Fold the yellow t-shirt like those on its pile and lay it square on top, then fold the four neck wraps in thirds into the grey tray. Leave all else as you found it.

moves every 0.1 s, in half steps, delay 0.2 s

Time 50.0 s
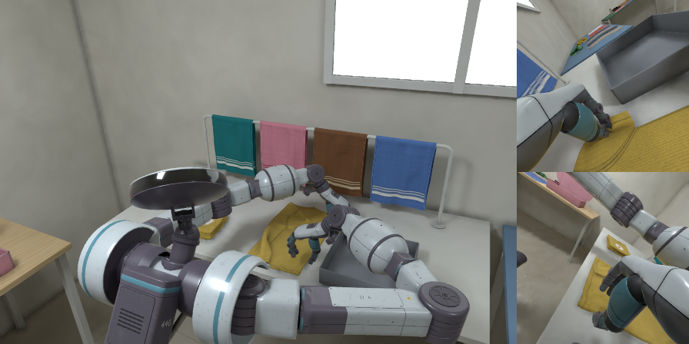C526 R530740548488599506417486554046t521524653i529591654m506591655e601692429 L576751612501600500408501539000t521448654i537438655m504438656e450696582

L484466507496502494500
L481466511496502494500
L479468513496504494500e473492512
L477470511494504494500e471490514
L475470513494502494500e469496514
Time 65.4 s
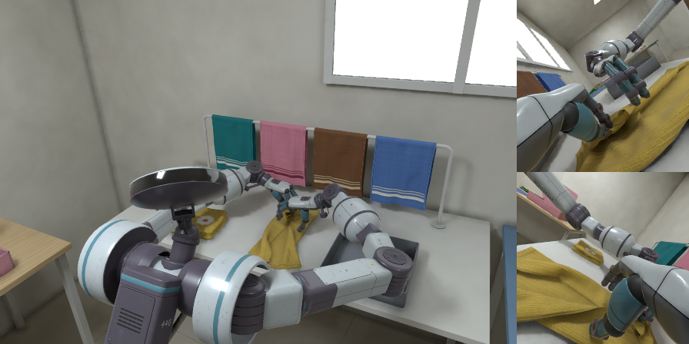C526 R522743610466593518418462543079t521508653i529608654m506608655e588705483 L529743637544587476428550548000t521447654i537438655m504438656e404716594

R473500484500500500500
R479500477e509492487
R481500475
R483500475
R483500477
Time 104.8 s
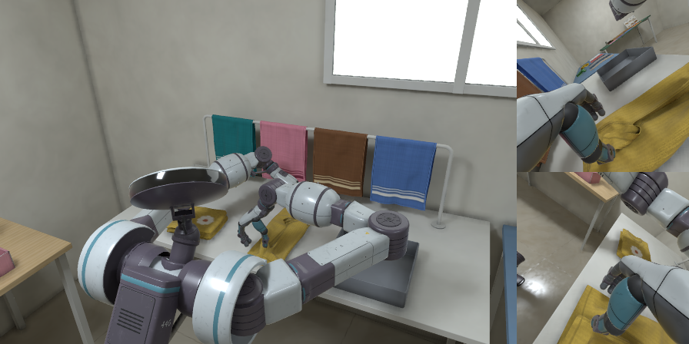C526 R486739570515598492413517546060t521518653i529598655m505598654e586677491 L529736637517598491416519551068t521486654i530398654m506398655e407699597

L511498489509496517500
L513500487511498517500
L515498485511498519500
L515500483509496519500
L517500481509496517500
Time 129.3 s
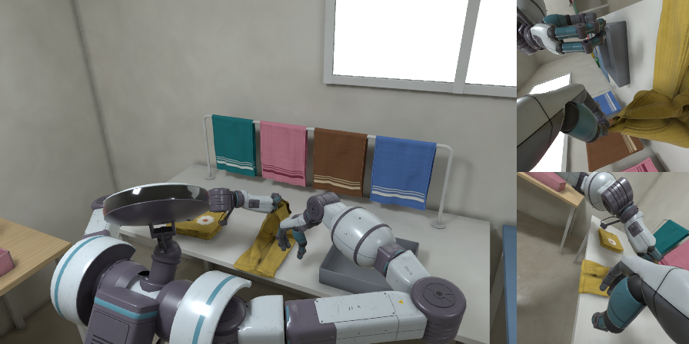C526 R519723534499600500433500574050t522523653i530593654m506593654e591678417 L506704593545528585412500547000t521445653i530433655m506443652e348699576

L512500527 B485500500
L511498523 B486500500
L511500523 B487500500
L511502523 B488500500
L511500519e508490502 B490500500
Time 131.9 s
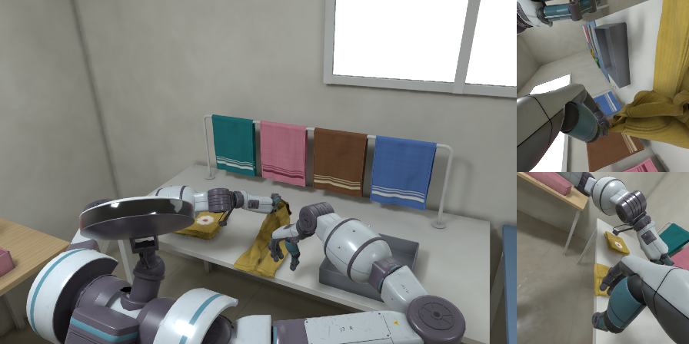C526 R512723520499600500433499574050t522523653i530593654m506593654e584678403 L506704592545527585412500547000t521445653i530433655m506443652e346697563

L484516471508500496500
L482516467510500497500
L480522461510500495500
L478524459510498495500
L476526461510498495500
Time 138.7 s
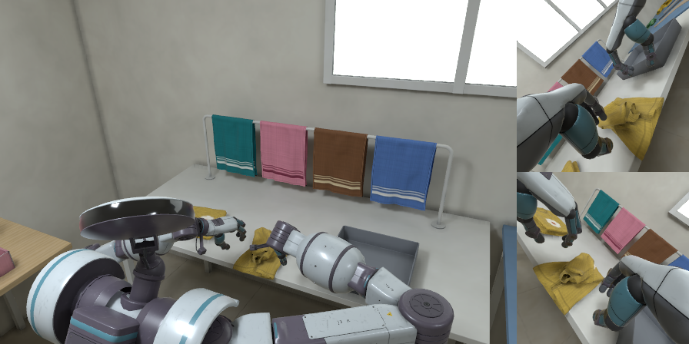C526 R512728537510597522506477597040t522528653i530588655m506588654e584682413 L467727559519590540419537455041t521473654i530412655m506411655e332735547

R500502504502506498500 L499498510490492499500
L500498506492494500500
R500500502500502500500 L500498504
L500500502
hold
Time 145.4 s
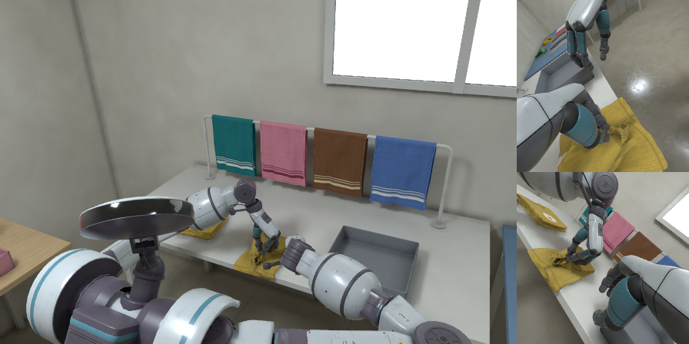C526 R524730526516594530503469595040t522528653i530588655m506588654e584685391 L495742561485598508413483546000t519456654i527438654m505437655e378722559

L498496500500500496500
L494492500498498492500
L490488501497498490500
L488486501495496486500
L484482503495494482500e454514495
L480482503495494478500e448516493
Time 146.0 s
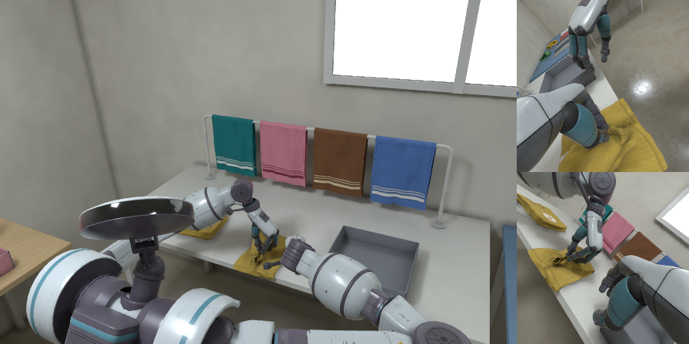C526 R524730526516594530503469595040t522528653i530588655m506588654e584685391 L494741561488599507412486545000t518456654i526438655m505437655e375723559

L478482503495496476500
L478486501493496476500
R500500500 L478492503493494478500
L478496503493494478500
L476498501495494476500
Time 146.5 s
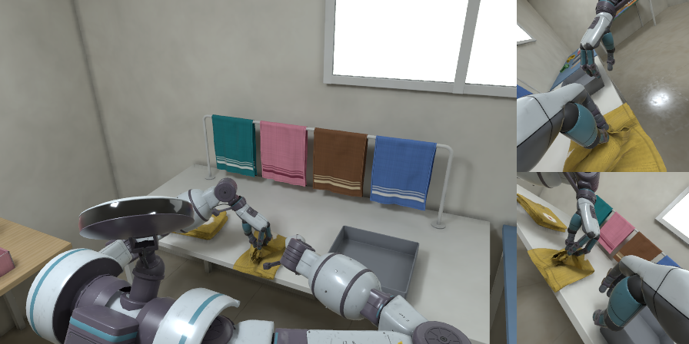C526 R524730526516594530502469595040t522528653i530588655m506588654e584685391 L490735562509600502409508541000t518456654i526438655m505437655e362729557

L474502498497492476500
L474504496497490478500
L472504498499492478500
L472502498499492476500
L472504498497492476500
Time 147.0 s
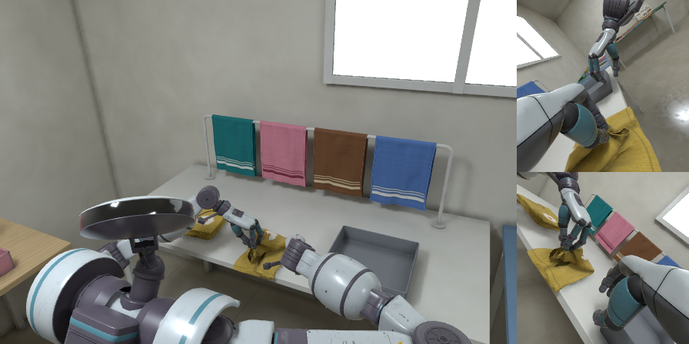C526 R524730526516594530502469595040t522528653i530588655m506588654e584685391 L484735562530595500410529534000t518456654i526438654m505437655e347738550

L470506496497492476500
L470506494499492478500
L474504496499492480500
L478504497499494482500
L484504497499496488500
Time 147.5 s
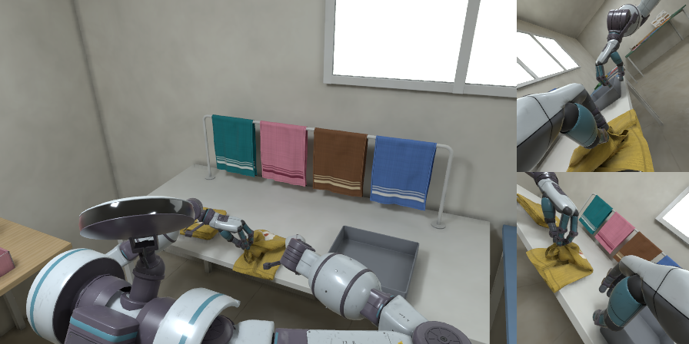C526 R524730526516594530502469595040t522528653i530588655m506588654e584685391 L477735561550587502416548527000t518456654i526438654m505438655e331747540

L488504497498496492500
hold
L498502500500500498500
hold
L500500500
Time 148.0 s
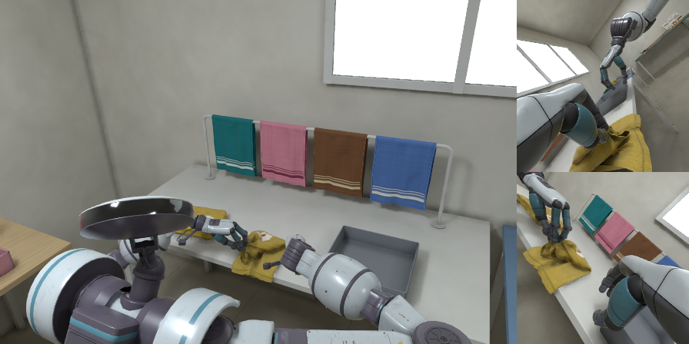C526 R524730526516594530502469595040t522528653i530588655m506588654e584685391 L473735560559581504421557522000t518456654i526438654m505438655e324751533

hold
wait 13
L500504502
L498508504498500498500
L498512506498500496500
L498516508498500496500
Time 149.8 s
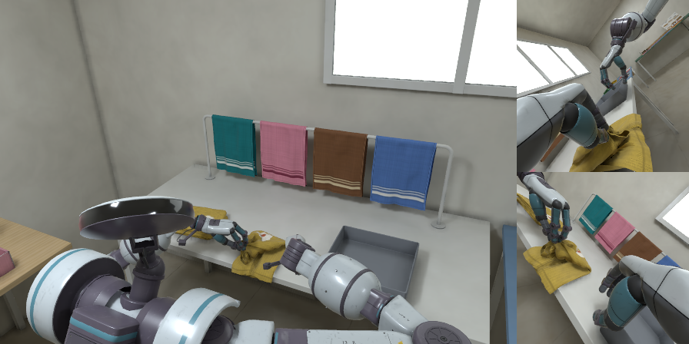C526 R524730526516594530503469595040t522528653i530588655m506588654e584685391 L473736561559581504421557523000t518456654i526438654m505438655e324751533

L498516508498500496500
L498516508498500496500e492506494
L498516508498500496500
L498516508498500496500
L498514508
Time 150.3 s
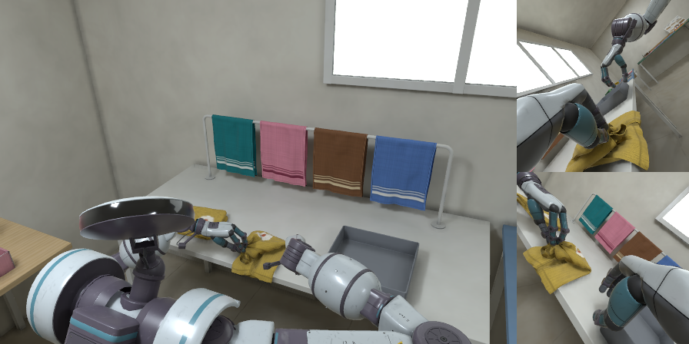C526 R524730526516594530503469595040t522528653i530588655m506588654e584685391 L473740563562578502423560522000t518456654i526438654m505438655e323754531

L498510504498500498500
L500506502
hold
L500500500
hold
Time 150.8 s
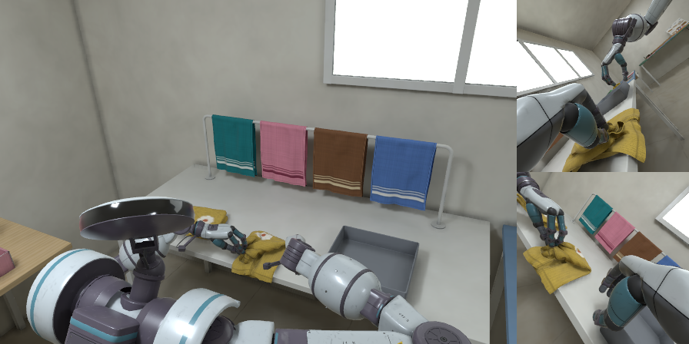C526 R524730526516594530503469595040t522528653i530588655m506588654e584685391 L472742564564577501425562521000t518456654i526438654m505438655e323756529

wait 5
Lt506472490i502517493m501506496
Lt504488495i503501499m501495499
Lt503508499i504481502m501485500
Lt503517499i502476500m500480500
Lt502521500i502477499m500484499
Lt500512500i501488499m500487500
Lt500503500i501496499m500494500
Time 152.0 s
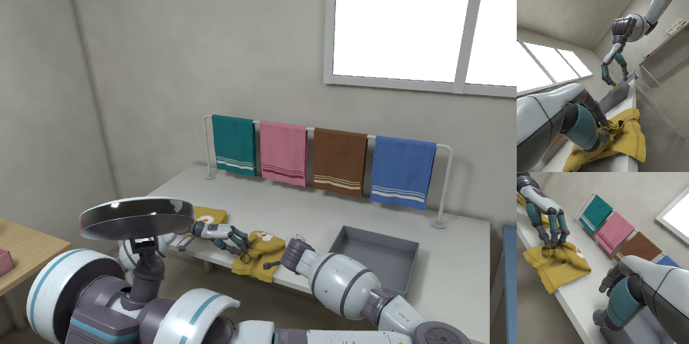C526 R524730526516594530503469595040t522528653i530588655m506588654e584685391 L472742564564577501425562521009t521457653i529428656m506427654e323756529

Li501500500
Li500501500
hold
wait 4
L496498502
L488494503500498502500
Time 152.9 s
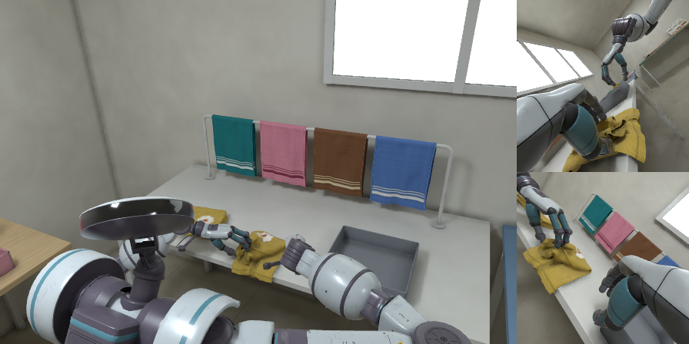C526 R524730526516594530503469595040t522528653i530588655m506588654e584685391 L472742564564577501425562521040t521473653i530412654m506412654e323756529

L478490505
L470484506500498502500
L465480508498494506500
L470478506498490508500
L476480503499486510500
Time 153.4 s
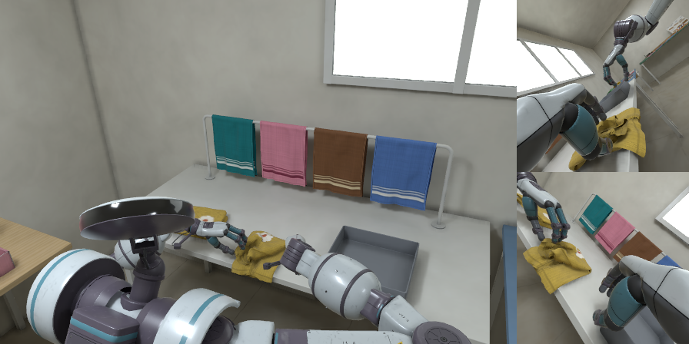C526 R524730526516594530503469595040t522528653i530588655m506588654e584685391 L467740565563578502423561519040t521473653i530412654m506412654e319753528

L480482501499482512500
L482480501499480512500
L482480501499480512500
L484482499499482512500
L488484499499482512500
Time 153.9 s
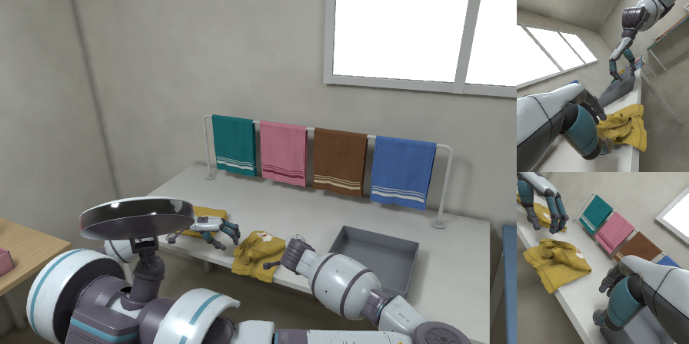C526 R524730526516594530503469595040t522528653i530588655m506588654e584685391 L460735566553584510415553506040t521473653i530412654m506412654e311745530

L492484500499482512500
L494488500499482512500
L496490500499484510500
L498492498500488508500
L500496498500492506500
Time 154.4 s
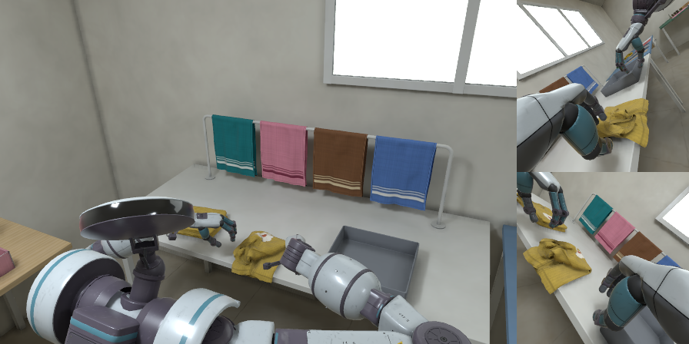C526 R524730526516594530503469595040t522528653i530588655m506588654e584685391 L457731566541589517410543491040t521473653i530412654m506412654e310739533

hold
hold
hold
R496498502498496500500t500503500i500496500m500497500 L498500502500502500500
R494498506498492500500t500505500i500494500m500495500e500488506 L494500504500504500500
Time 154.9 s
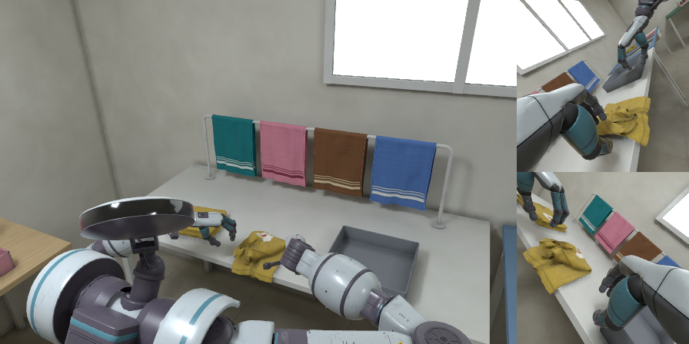C526 R524730526516594530503469595040t522528653i530588655m506588654e584685391 L457730566537591519409540486040t521473653i530412654m506412654e312739535

R489498509496490498500 L490498507500504502500
R487498511494488498500t500502500i500497499m500499500 L485500511502506502500
R483498515494484498500t500508498i500494498m500498499 L483500513502508502500
R479498519494480498500t500501500i501500500m500498500 L481500513500508502500
R477498521492478498500t500503499i500498500 L481500513500508502500
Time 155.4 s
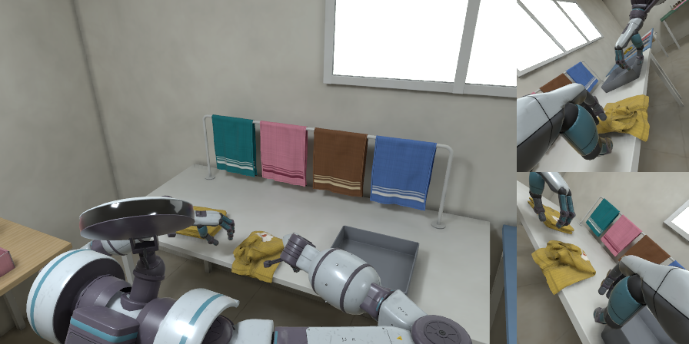C526 R521730528515595528494472596030t522533653i530582654m506584654e584683393 L454730568537591518408539490040t521473653i530412654m506412654e310737535

R473498522490476497500t500507498i500495499m500497499 L479500515500508502500
R470498524488474497500t500498501i500502501m500500501 L479500515500508502500
R470498524488472497500i500504501m500501501 L481500515500508502500
R470498524490472497500 L481500515500510504500
R469498524490474497500 L481500515500510504500
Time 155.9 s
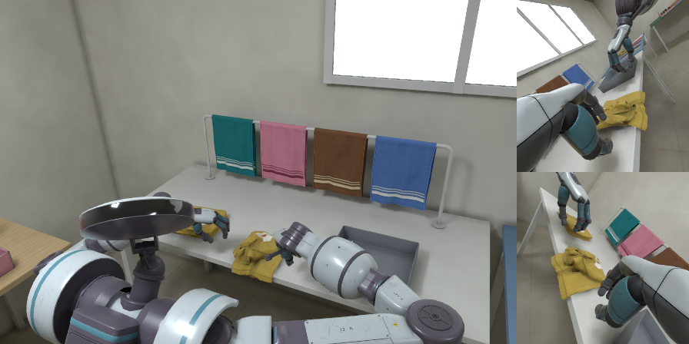C526 R514729533512597523472481594023t522537652i530579654m506582654e584681403 L449730571537592516407537498040t521473653i530412654m506412654e306733534

R469498524490474497500e495482550 L481500515500508502500
R469498524488474497500e493478552 L479500515500508502500e488486499
R469496524488472495500 L479498513500508502500
R469498524490472495500 L481498513500508502500
R469500524490474497500 L483500513500508502500
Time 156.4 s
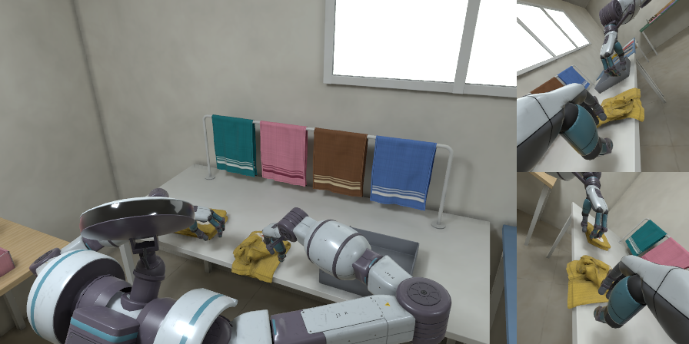C526 R505729539510598516448492585028t522534653i530582655m506582655e583677416 L444730575535593513406535506040t521473653i530412654m506412654e303731534

R469500524488474497500 L485500511500506502500
R469500524488474497500 L489500509500504502500
R467500524490474497500e482492559 L492500506502504502500
R467500522490472495500e480488559
R467498522490472495500
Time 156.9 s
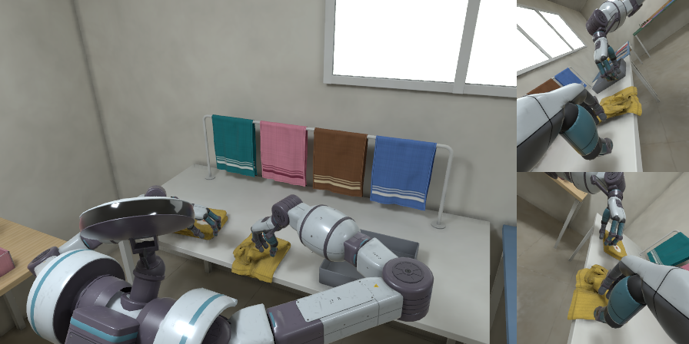C526 R496729545510599509428501569028t522534653i530582655m506582655e580675432 L440730578535593511406534511040t521473653i530412654m506412654e302729534

R465500524488474497500
R462504526488474499500
R460510528488474499500 L500500502
R458516528488474499500
R462522526486474499500e464510568
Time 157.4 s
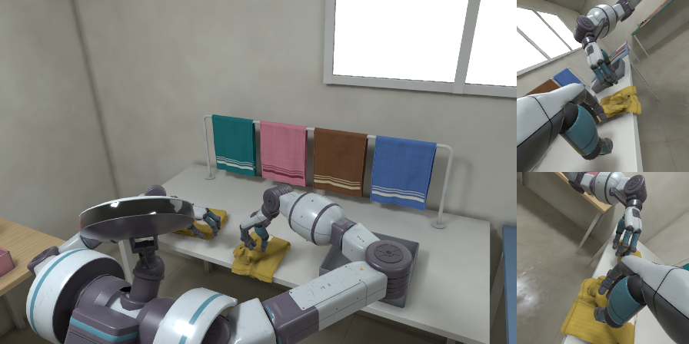C526 R488729551511599503414508551028t522534653i530582655m506582655e573674449 L439730578534593512406533512040t521473653i530412654m506412654e302729534

R469524520488476499500e466508558
R481526513492482500500
R494530506494490500500
R500534500496496500500
R500534500500498500500
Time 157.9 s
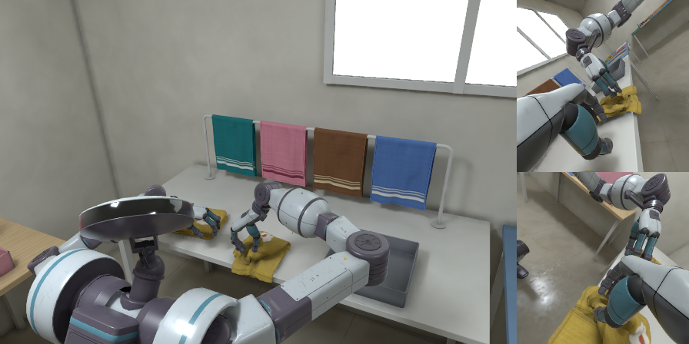C526 R479735557512599494405513528028t522534653i530582655m506582655e565677464 L439730579534593512406533512040t521473653i530412654m506412654e302729534

R500528500
R500522500
R500512500
hold
hold
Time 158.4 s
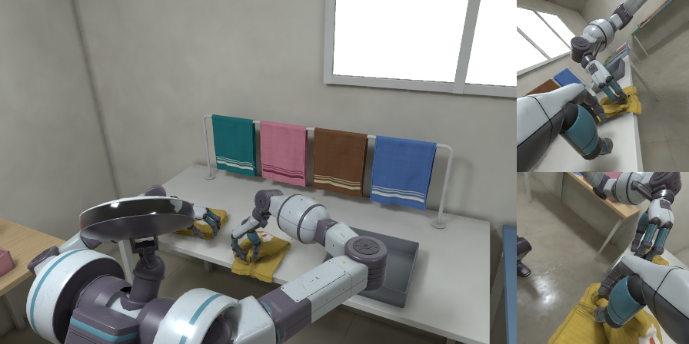C526 R479743556512599494405513527028t522534653i530582655m506582655e564682466 L439730578534593512406533512040t521473653i530412654m506412654e302729534

R502502500t500503500i500498500m500497500
R502506502502500502500t500506500i500495500m500494500
R502508502502500504500i500495500e502504496
R502506502502500504500t500505500i500494500m500494500e502502496
R502502502t500505500i500494500m500494500
Rt500505500i500494500m500494500
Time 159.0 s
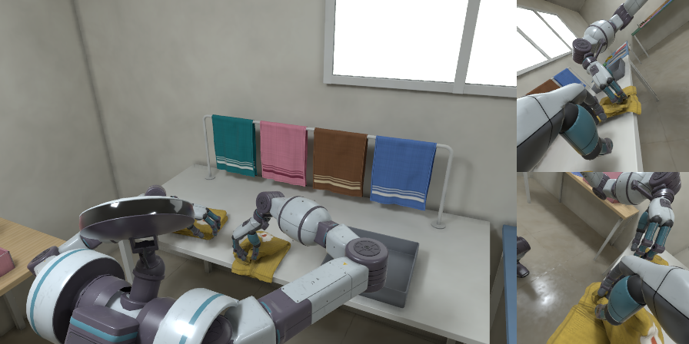C526 R479744557511599495404512527017t522539653i530577655m506577655e564683465 L439730578534593512406533512040t521473653i530412654m506412654e302729534

Rt499505500i500494500m500494500
Rt499505500i500494500m500494500
Rt500505500i500494500m500494500
Rt500506499i500493499m500493499
Rt500506499i500493499m500493499
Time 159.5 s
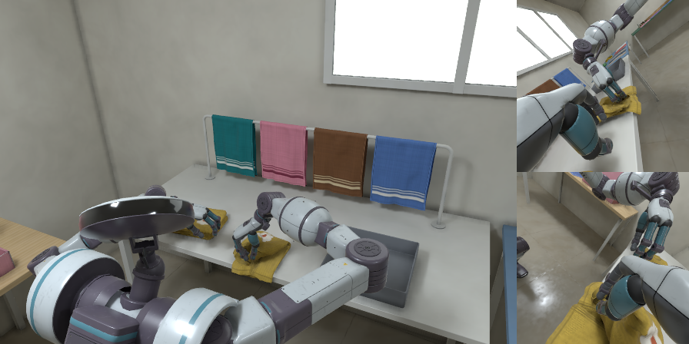C526 R479744557510599495404511527003t521546654i530569655m506569655e565683465 L439730578534593512406533512040t521473653i530412654m506412654e302729534

Rt500503499i500496499m500497499
Rt501513496i499491497m501495497
Rt502523492i499486494m501491495
Rt503528489i499483493m501489495
hold
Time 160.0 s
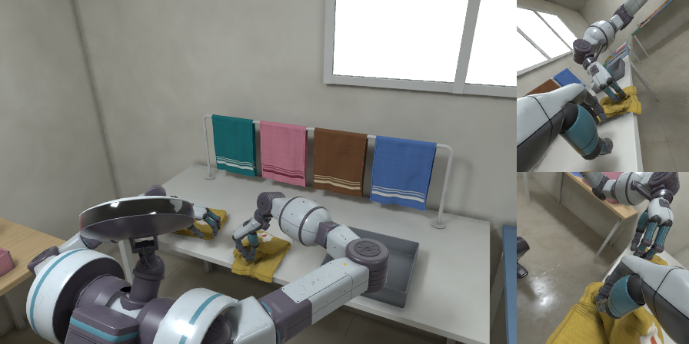C526 R479744557510599495404511527000t521549653i530561654m506564655e565683465 L439730578534593512406533512040t521473653i530412654m506412654e302729534

Ri497485493m501489494
Ri493488494
Rt503526489i493490495
R500500500500500502500i495488494
R502496498502500504500t504526489i499484492
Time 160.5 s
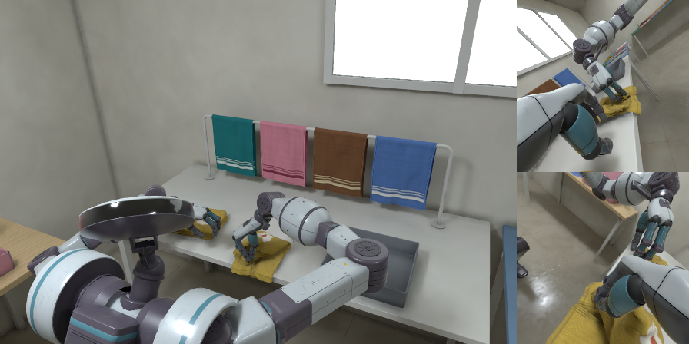C526 R479744557510599495404511527000t521551653i534558653m506565656e565683465 L439730578534593512406533512040t521473653i530412654m506412654e302729534

R504492496504502506500i497485493
R508486492505502510500i495487494m501488494
R513484491507502514500i494489495
R515482489509504519500
R517484487511504519500
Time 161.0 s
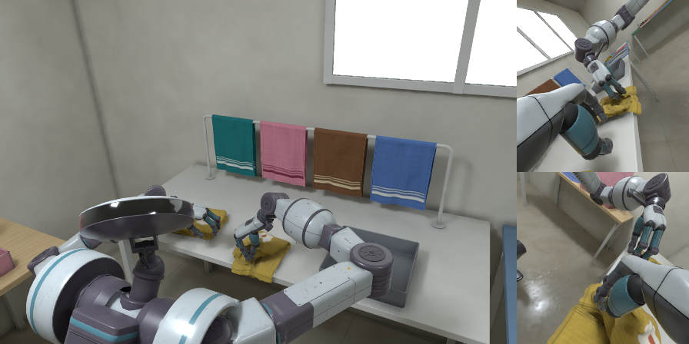C526 R480742556504600498404504528000t521551653i535558653m505565655e567684461 L439730578534593511406533512040t521473653i530412654m506412654e302729534

R517490485511504521500i496486493
R519496485509506521500e523524449
R519500485507508520500
R519498485507508520500i494488494
R521500485509506521500i494489495
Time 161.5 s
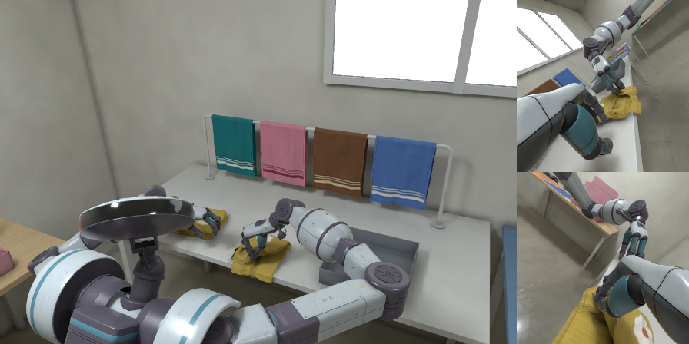C526 R484739553488599507406486532000t521552653i534558653m505565655e573691448 L439730578534593511406533512040t521473653i530412654m506412654e302729534

R521500483509506519500i496486494
R521500483507506520500
R523502483507506520500
R521504483507506518500
R519502485507506516500
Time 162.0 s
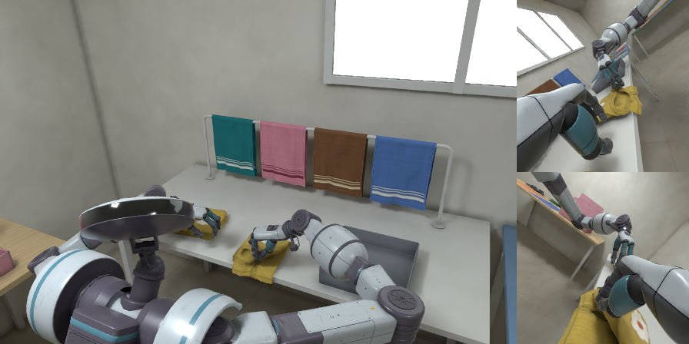C526 R488738550471594515413467536000t520551653i529561654m504565656e578699435 L439730578534593512406533512040t521473653i530412654m506412654e302729534

R515502489505506512500
R511502491504504508500
R506500496e503500486
R502502498500500502500
R500500500
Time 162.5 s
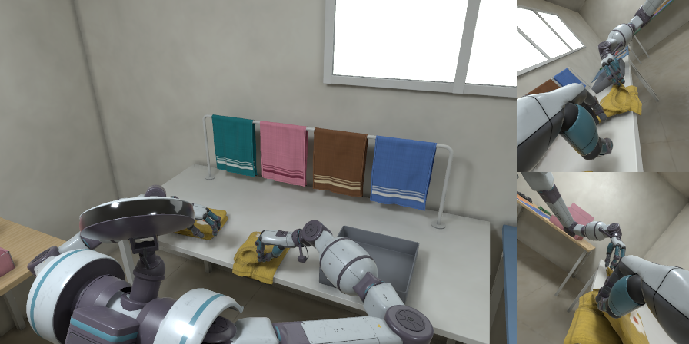C526 R493739546459589522420454538000t520551653i530561654m504565656e579706424 L439730578534593511406533512040t521473653i530412654m506412654e302729534

hold
hold
hold
L502504500496504498500t500502500i500498500m500498500
L504508500494508494500
L508516500493512490500
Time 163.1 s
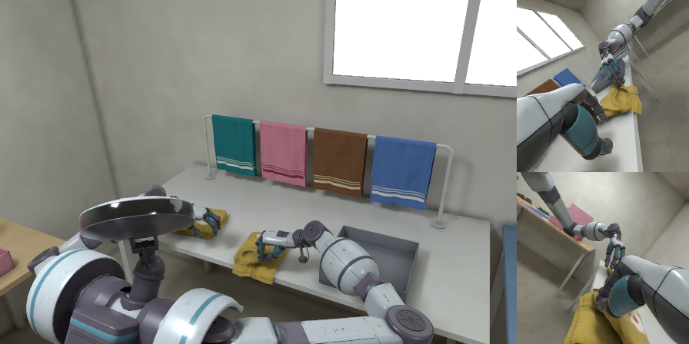C526 R493739546459588522420453538000t520551653i530561654m504565656e579705423 L439730578534593512406533512040t521473653i530412654m506412654e302729534

L512520497489516487500
L518524495487520485500
L522524493487520485500
L527526492487520485500
L531526492489520485500
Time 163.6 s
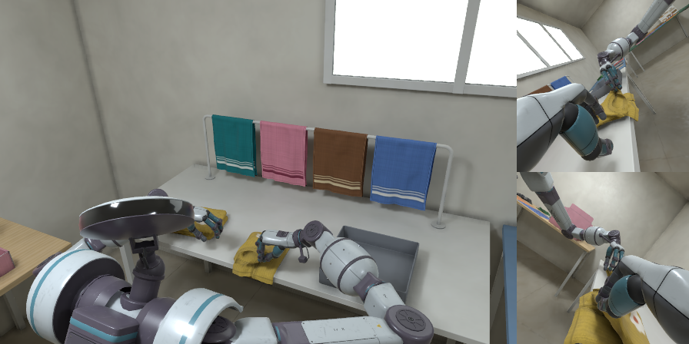C526 R493739546459588522420453538000t520551653i530561654m504565656e579705423 L442734577544590499412543520044t521474653i530410654m506410654e307736533

L533528490489520485500
L535528486489520485500
L539528484491520487500
L541528482493518490500
L535522484494514494500
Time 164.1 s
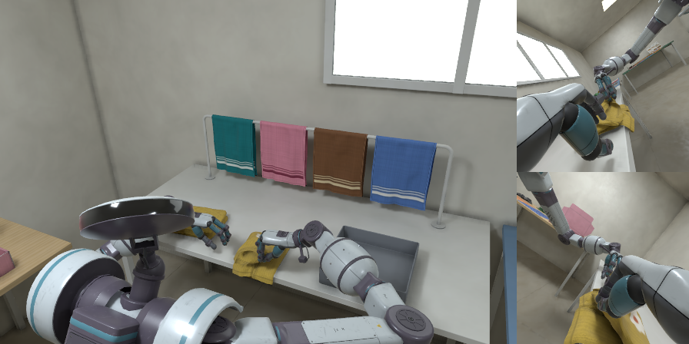C526 R493739546459588522420453538000t520551653i530561654m504565656e579705423 L451741574554581480424558530044t521474653i530410654m506410654e319748533

R500500500 L527516488496508496500e526512504
L514508493498504498500
hold
hold
hold
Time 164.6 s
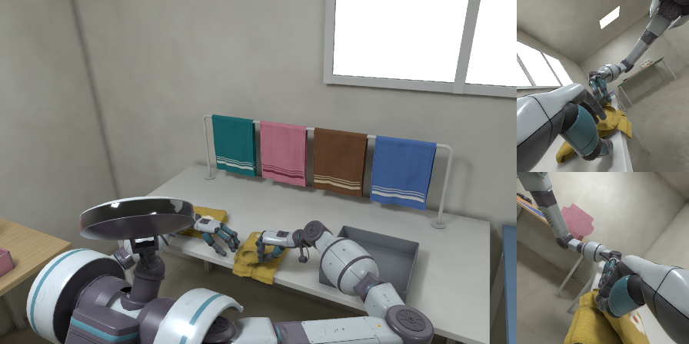C526 R493739546459588522420453538000t520551653i530561654m504565656e579706424 L459746570557577470432564535044t521474653i530410654m506410654e329754533

L504496498502500504500t500501500i500499500m500499500
L510494495505500510500
L519492491509500517500
L523494489513500523500
L523492489515500525500
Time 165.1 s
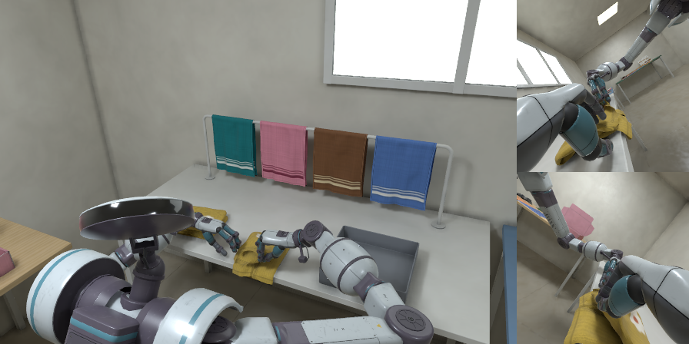C526 R493739546459588522420453538000t520551653i530561654m504565656e579706424 L461745569553580472429560537045t521475653i530409654m506409654e330752535

L521494491515500525500
L518498493513498525500
L517502491513498525500
L515510491513500525500
L512516493513500523500
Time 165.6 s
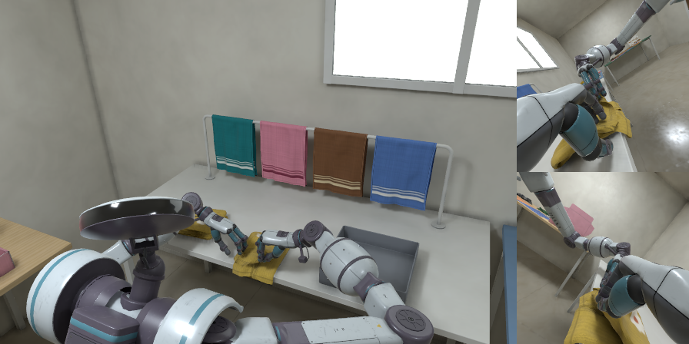C526 R493739546459588522420453538000t520551653i530561654m504565656e579706424 L465745567532593483417537543046t521475653i530409654m506409654e334743543

L508516496511500519500
L504512498507500512500
L502506498504500506500
hold
hold
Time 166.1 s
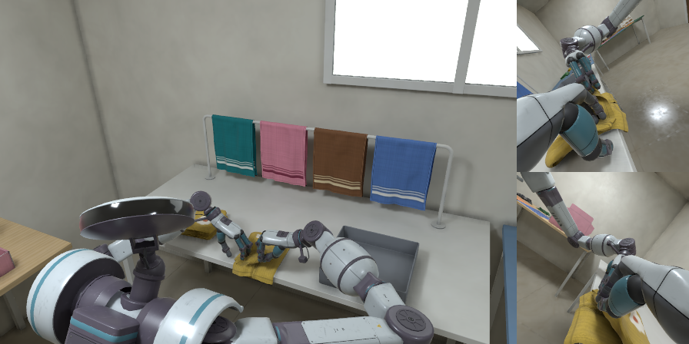C526 R493739546459588522420453538000t520551653i530561654m504565656e579706424 L467749566517598491413519545046t521475653i530409654m506409654e339738548

hold
Lm500499500
Lt500499500i500501500m500501500
Lt500495500i500504500m500504500
hold
Lt500496500i500504500m500504500
Lt500497500i500504500m500504500
Lt500497500i500504500m500504500
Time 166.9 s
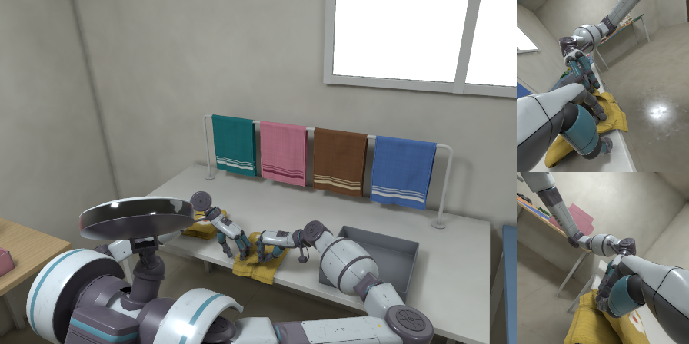C526 R493739546459588522420453538000t520551653i530561654m504565656e579706424 L467749566516598492413518545038t521471653i530413654m506412654e339738548

Lt500497500i500504500m500504500
Lt500497500i500504500m500504500
Lt500497500i500504500m500504500
Lt500496500i500504500m500504500
Li500504500m500505500
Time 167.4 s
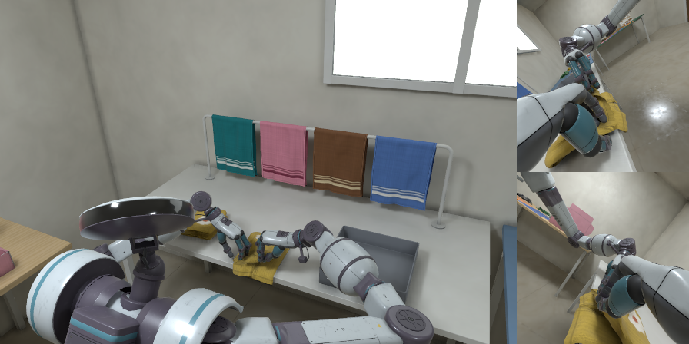C526 R493739546459588522420453538000t520551653i530561654m504565656e579706424 L467749566516598492413518545028t522467653i530419654m506418654e339738548

Lt500496500i500504500m500505500
Lt500496500i500505500m500505500
Lt500496500i500505500m500505500
Lt500496500i500505500m500505500
Lt500496500i500505500m500505500
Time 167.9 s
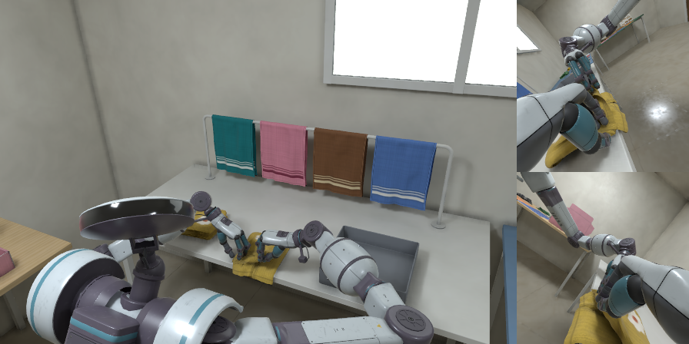C526 R493739546459588522420453538000t520551653i530561654m504565656e579706424 L467749566516598492413518545015t522461653i530426655m506425654e339738548

Lt499496500i500505500m500505500
Lt499496500i500505500m500505500
Lt500496500i500505500m500506500
Lt500496500i500506500m500506500
Lt500496500i500506499m500506499
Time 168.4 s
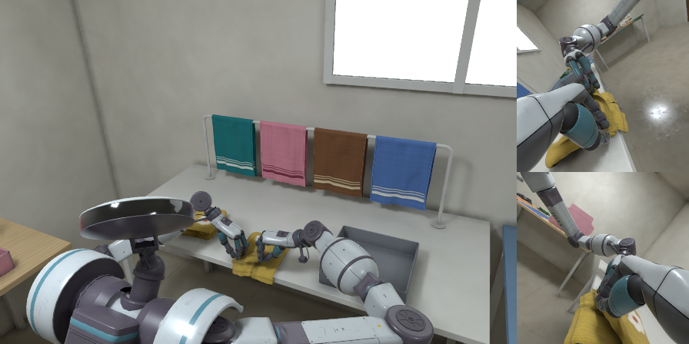C526 R493739546459588522420453538000t520551653i530561654m504565656e579706424 L467749566516598492413518545002t521455653i530433655m506432655e339738548

Lt500496500m500505499
Lt500495500
Lt500494500
Lt500493499
Lt501493497i500505498m500502499
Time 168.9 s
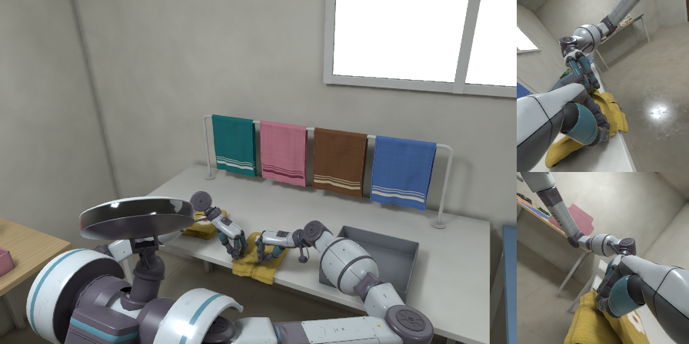C526 R493739546459588522420453538000t520551653i530561654m504565656e579706424 L467749566516598492413518545000t521452654i530437655m506439654e339738548

Lt502483494i499512496m501505498
Lt503475490i499518493m501508496
Lt503473489i499520492m501508496
hold
hold
hold
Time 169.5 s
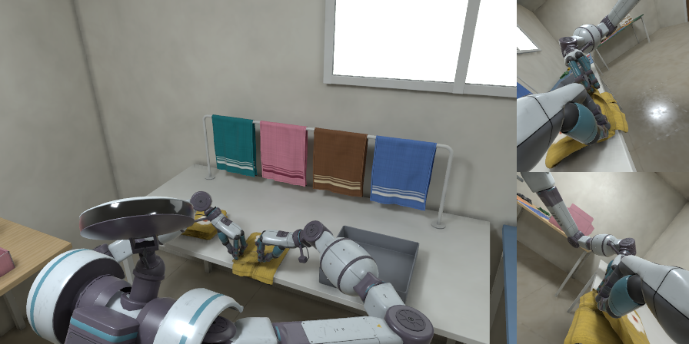C526 R493739546459588522420453538000t520551653i530561654m504565656e579706424 L467749566516598492413518545000t521448653i531437655m506442653e339738548

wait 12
R500502498502500502500 L500500498
R502504494502500504500 L502500496
R504506492504500506500 L502500494
R507508490504502508500 L502500492
R507510488503502510500 L500500492e496494502
